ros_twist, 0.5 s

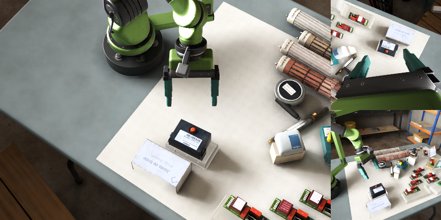R 291 114 196, 45 -9 -89, -19 -98 0, 94. Camera 887 13 1331, -45 3 -89, 17 98 -5

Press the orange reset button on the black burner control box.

finished: true
